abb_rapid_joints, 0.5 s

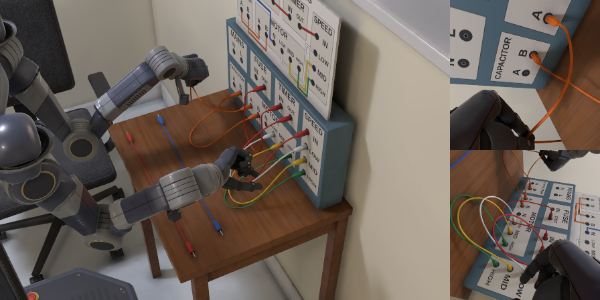R joints -13 26 44 115 34 -92 -114, 534 -259 180, 81 -23 -53, 28 96 0, 11, tips 15 28 125, 16 65 125, 6 44 74, -10 40 66, -21 39 59. L joints -27 34 22 90 -44 -81 -14, 572 245 98, -2 57 -82, -100 -4 0, 0, tips 12 -42 126, 18 -50 125, 6 -45 65, -10 -42 58, -22 -41 52. Torso joints 527. Base. Camera 137 -1064 1120, 27 67 -69, 91 -41 -3
T_ROB_R: MoveAbsJ [-13.5,26.0,44.1,114.7,34.4,-92.4,-113.9], vmax, fine, tool0;
T_ROB_R: g_MoveTo 11.0;
T_ROB_R: Set_thumb [14.9,28.5,124.8];
T_ROB_R: Set_index [15.5,65.2,125.5];
T_ROB_R: Set_middle [6.2,43.7,74.0];
T_ROB_R: Set_ring [-9.8,39.9,65.5];
T_ROB_R: Set_little [-21.1,39.0,59.4];
T_ROB_L: MoveAbsJ [-26.8,33.7,21.8,89.6,-43.9,-80.6,-14.4], vmax, fine, tool0;
T_ROB_L: g_MoveTo 0.0;
T_ROB_L: Set_thumb [12.3,-41.9,125.7];
T_ROB_L: Set_index [17.8,-50.0,125.2];
T_ROB_L: Set_middle [6.5,-44.9,65.0];
T_ROB_L: Set_ring [-10.4,-42.4,57.5];
T_ROB_L: Set_little [-22.1,-40.9,52.3];
Set_torso [526.6];
Set_base [0.0,0.0,0.0];

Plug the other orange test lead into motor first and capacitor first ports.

T_ROB_R: g_MoveTo 10.9;
T_ROB_R: Set_thumb [14.7,28.5,124.8];
T_ROB_R: Set_index [15.4,65.4,124.7];
T_ROB_R: Set_middle [6.1,43.8,74.2];
T_ROB_R: Set_ring [-9.9,39.9,65.2];
T_ROB_R: Set_little [-20.8,39.0,59.3];
T_ROB_L: MoveAbsJ [-31.0,36.5,18.6,96.4,-43.9,-89.2,-19.6], vmax, fine, tool0;
T_ROB_L: Set_thumb [15.4,-53.8,122.5];
T_ROB_L: Set_index [18.9,-39.9,121.5];
T_ROB_L: Set_middle [6.5,-44.9,65.1];
T_ROB_L: Set_ring [-10.6,-43.1,57.1];
T_ROB_L: Set_little [-21.7,-40.9,52.4];
